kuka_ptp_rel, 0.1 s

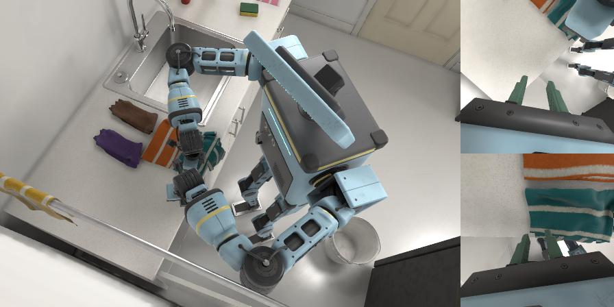R joints 90 32 -97 116 82 -81 114, 348 -94 975, -2 3 -100, -48 -88 -2, 31. L joints 110 24 -103 103 95 -70 -23, 432 41 1075, 12 -16 -98, -97 18 -15, 39. Torso joints 521. Base. Camera 469 400 2173, -21 -38 -90, -94 33 7

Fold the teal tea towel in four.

R: PTP_REL {A1 -0.58, A2 -0.29, A3 -0.91, A4 -0.56, A5 -0.71, A6 0.98, A7 3.46}
L: PTP_REL {A1 -0.09, A2 0.04, A3 -0.04, A4 -0.02, A5 0.00, A6 0.05, A7 -0.06}
